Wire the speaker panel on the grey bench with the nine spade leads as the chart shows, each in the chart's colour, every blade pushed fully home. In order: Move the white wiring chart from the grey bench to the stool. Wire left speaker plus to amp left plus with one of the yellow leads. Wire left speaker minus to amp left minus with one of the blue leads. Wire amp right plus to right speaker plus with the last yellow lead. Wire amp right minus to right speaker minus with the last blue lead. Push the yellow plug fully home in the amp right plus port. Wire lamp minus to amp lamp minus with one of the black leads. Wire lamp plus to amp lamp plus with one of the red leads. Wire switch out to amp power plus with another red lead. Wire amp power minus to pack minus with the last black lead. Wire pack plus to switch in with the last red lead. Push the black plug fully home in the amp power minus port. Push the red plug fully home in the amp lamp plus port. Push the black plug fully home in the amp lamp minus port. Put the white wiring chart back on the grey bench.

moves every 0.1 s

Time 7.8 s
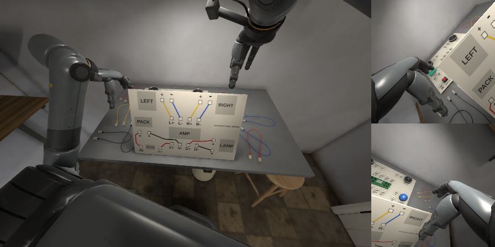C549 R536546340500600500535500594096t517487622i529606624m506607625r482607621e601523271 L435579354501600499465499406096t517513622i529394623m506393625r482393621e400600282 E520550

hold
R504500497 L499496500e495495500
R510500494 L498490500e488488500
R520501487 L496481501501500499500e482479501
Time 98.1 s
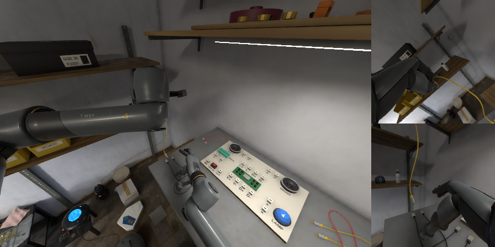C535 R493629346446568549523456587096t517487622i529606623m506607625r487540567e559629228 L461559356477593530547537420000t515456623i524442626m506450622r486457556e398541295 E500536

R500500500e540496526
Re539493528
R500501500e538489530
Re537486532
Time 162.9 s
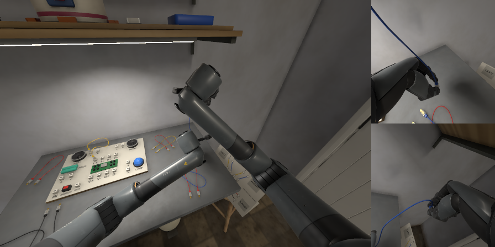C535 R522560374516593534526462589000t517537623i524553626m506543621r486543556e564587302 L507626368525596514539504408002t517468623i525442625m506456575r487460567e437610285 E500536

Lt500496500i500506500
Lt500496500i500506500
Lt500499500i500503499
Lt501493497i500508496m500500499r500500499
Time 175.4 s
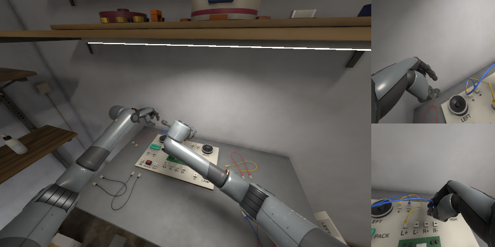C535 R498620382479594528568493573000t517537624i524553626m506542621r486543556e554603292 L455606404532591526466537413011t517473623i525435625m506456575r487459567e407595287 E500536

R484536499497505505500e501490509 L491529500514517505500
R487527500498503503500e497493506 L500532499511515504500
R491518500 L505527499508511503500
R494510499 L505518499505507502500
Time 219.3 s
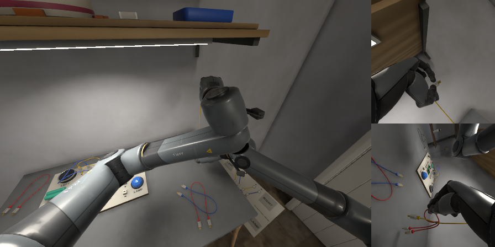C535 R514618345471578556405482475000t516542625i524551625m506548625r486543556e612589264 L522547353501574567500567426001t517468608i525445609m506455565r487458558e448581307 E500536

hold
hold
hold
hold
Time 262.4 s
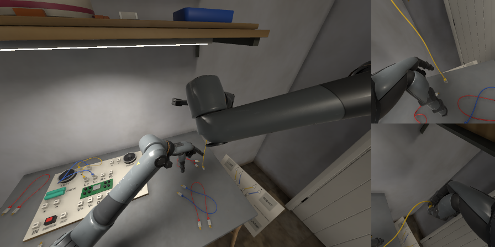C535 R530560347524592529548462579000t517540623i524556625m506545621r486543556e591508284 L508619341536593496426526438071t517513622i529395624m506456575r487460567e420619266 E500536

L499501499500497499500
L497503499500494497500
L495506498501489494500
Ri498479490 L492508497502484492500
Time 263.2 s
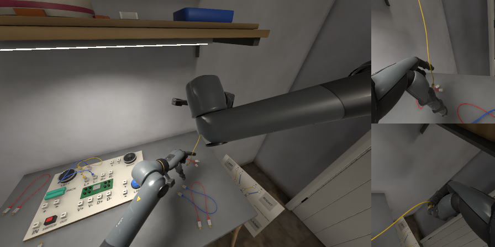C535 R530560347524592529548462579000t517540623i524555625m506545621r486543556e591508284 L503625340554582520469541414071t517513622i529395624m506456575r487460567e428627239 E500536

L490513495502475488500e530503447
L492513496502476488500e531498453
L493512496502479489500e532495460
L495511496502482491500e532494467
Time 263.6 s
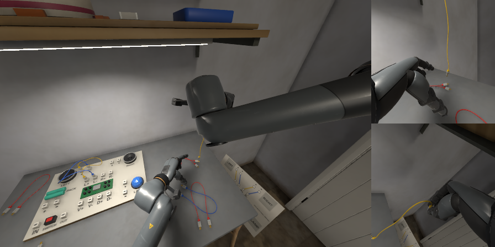C535 R530560347524592529548462579000t517540623i524555625m506545621r486543556e591508284 L499629339557572541507545411071t517513622i529395624m506456575r487460567e440627218 E500536

L497507498501486494500e527494477
L498505499501491496500e521495485
L499503499
L499501500500499499500
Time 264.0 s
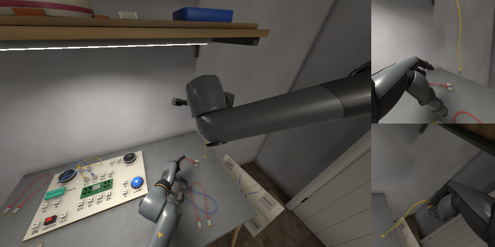C535 R530560347524592529548462579000t517540623i524555625m506545621r486543556e591508284 L498631339555568548519545413071t517513622i529395624m506456575r487460567e449625211 E500536

L500500500
hold
hold
hold
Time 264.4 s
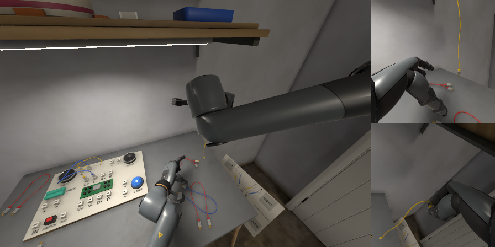C535 R530560347524592529548462579000t517540623i524555625m506545621r486543556e591508284 L498631339556568548519545413071t517513622i529395624m506456575r487460567e449625211 E500536

hold
hold
hold
hold
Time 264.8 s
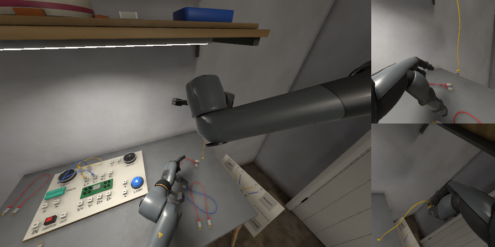C535 R530560347524592529548462579000t517540623i524555625m506545621r486543556e591508284 L498631339556568548519545413071t517513622i529395624m506456575r487460567e449625211 E500536

hold
hold
hold
hold
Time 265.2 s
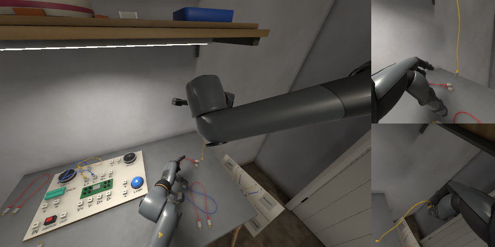C535 R530560347524592529548462579000t517540623i524555625m506545621r486543556e591508284 L498631339556568548519545413071t517513622i529395624m506456575r487460567e449625211 E500536

hold
hold
hold
hold
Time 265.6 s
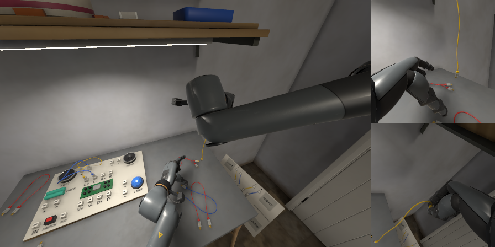C535 R530560347524592529548462579000t517540623i524555625m506545621r486543556e591508284 L498631339556568548519545413071t517513622i529395624m506456575r487460567e449625211 E500536

hold
Rt507524490i498478489
hold
hold
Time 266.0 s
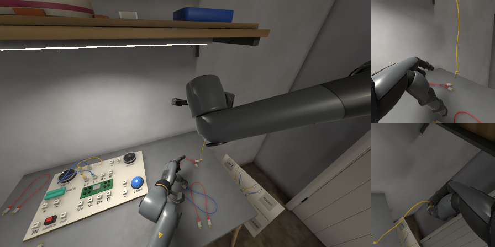C535 R530560347524592529548462579000t517539624i524555625m506545621r486543556e591508284 L498631339556568548519545413071t517513622i529395624m506456575r487460567e449625211 E500536

hold
hold
hold
hold
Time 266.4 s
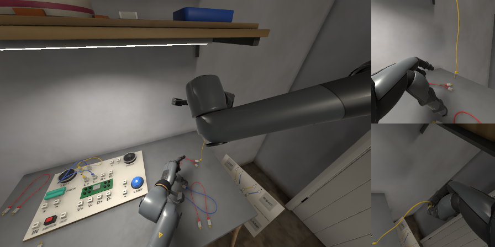C535 R530560347524592529548462579000t517539624i524555625m506545621r486543556e591508284 L498631339556568548519545413071t517513622i529395624m506456575r487460567e449625211 E500536

hold
hold
hold
hold
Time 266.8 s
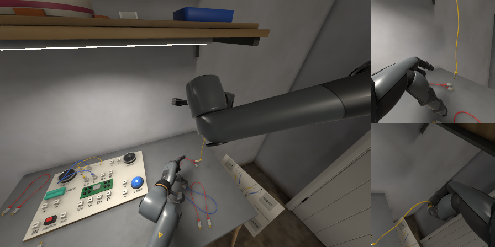C535 R530560347524592529548462579000t517539624i524555625m506545621r486543556e591508284 L498631339556568548519545413071t517513622i529395624m506456575r487460567e449625211 E500536

hold
hold
hold
hold
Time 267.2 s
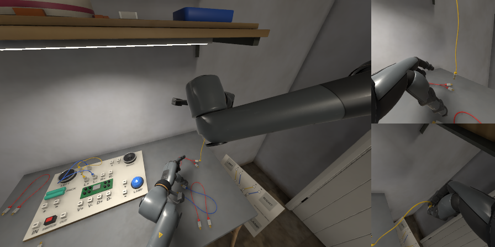C535 R530560347524592529548462579000t517539624i524555625m506545621r486543556e591508284 L498631339556568548519545413071t517513622i529395624m506456575r487460567e449625211 E500536

hold
hold
hold
hold
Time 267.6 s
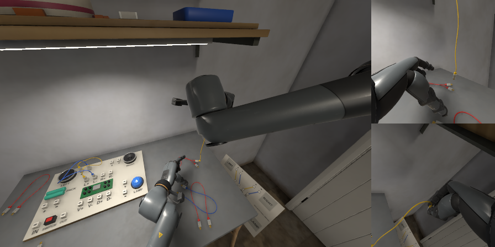C535 R530560347524592529548462579000t517539624i524555625m506545621r486543556e591508284 L498631339556568548519545413071t517513622i529395624m506456575r487460567e449625211 E500536

hold
hold
hold
hold
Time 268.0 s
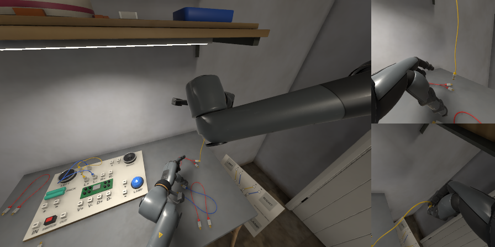C535 R530560347524592529548462579000t517539624i524555625m506545621r486543556e591508284 L498631339556568548519545413071t517513622i529395624m506456575r487460567e449625211 E500536

hold
hold
hold
hold
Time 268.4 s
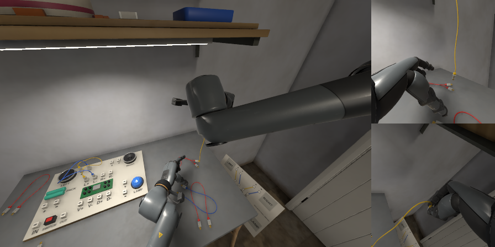C535 R530560347524592529548462579000t517539624i524555625m506545621r486543556e591508284 L498631339556568548519545413071t517513622i529395624m506456575r487460567e449625211 E500536

hold
hold
hold
hold
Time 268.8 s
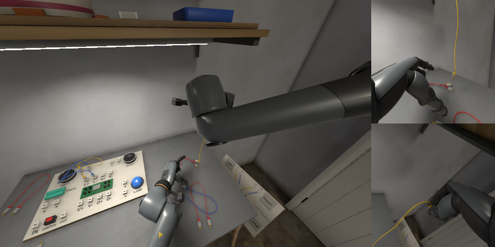C535 R530560347524592529548462579000t517539624i524555625m506545621r486543556e591508284 L498631339556568548519545413071t517513622i529395624m506456575r487460567e449625211 E500536

hold
hold
Le485502505
Le469504511
L500500500e461504516
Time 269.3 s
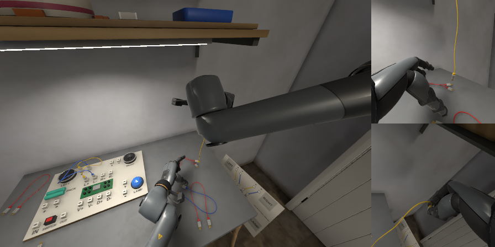C535 R530560347524592529548462579000t517539624i524555625m506545621r486543556e591508284 L498631339556568547519545413071t517513622i529395624m506456575r487460567e443626214 E500536

L500499501e459502519
Le458500522
Le458497524
L501499500e457493527
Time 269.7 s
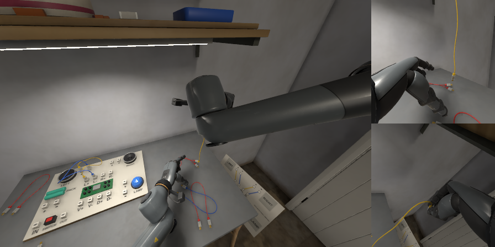C535 R530560347524592529548462579000t517539624i524555625m506545621r486543556e591508284 L498631339555568548519545413071t517513622i529395624m506456575r487460567e425626223 E500536

Le458489531
Rt505524490 L500500500501501499500e459486533
L500500500i500502501e461483536
L501499502499499500500t500495502i499510502e474486532
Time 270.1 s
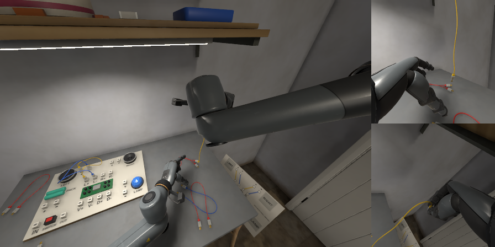C535 R530560347524592529548462579000t517539624i524555625m506545621r486543556e591508284 L498631339556568548519546413071t517513622i529395624m506456575r487460567e408620237 E500536

L502498504496497501500t500489502i499511501e493494523
L505497507492494503500t500489501i499510500e508502520
L508496511488490505500t500489500i499506498e521507526
L511496514484487506500t500493500i499508499e533509533
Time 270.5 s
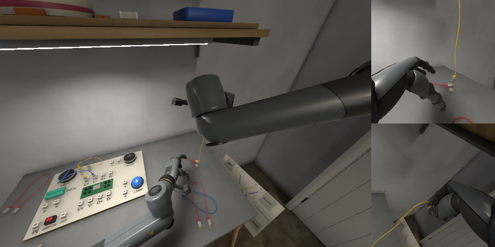C535 R530560347524592529548462579000t517539624i524555625m506545621r486543556e591508284 L499630342548575545526537411052t517501625i528409625m506456575r487460567e410620247 E500536

L512496517480485507500i499511500e544509538
L514496517480485507500t500496498i499513500e550506539
L516497515482486507500t500491500i499512500e551501537
L518498512486489505500t500488500i499512500e541495533
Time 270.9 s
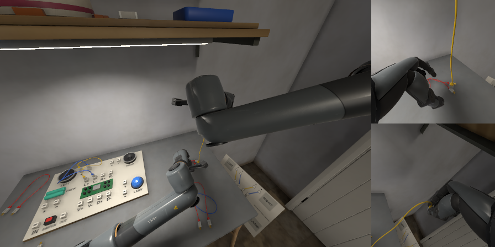C535 R530560347524592529548462579000t517539624i524555625m506545621r486543556e591508284 L505629348532590531543515411037t517494623i526423625m506456575r487460567e430623263 E500536

L520498508490493504500t500489500i500505500e528490531
L520499504494496502500t500491500i500505500e516488527
L519500502t500492500e508488523
L515501501t500502500e503490516
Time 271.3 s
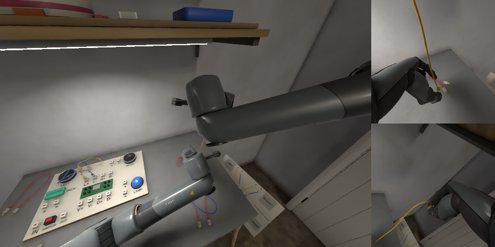C535 R530560347524592529548462579000t517539624i524555625m506545621r486543556e591508284 L513629350527593524549508413021t517481624i526431625m506456575r487460567e438618274 E500536

L510501500500500500500t500497500i499506499m500500498r500500498e501493512
L505500500i500500499m500499500r500499500e500496507
L502500500t500494500i500499500m500500501r500500501
Lt500498499i500499500m500500501r500500501
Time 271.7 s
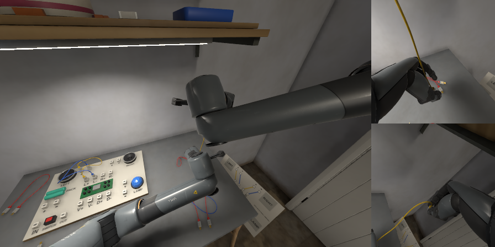C535 R530560347524592529548462579000t517539624i524555625m506545621r486543556e591508284 L516630351526594524549508413018t517478624i525433624m506456575r487460566e439616278 E500536

Lt500495499i499505499m500500498r500500498
Lt500498500i500501500m500500499r500500499
Lt500495500i500502500m500500498r500500499
Lt500501501i500496501m500500501r500500502
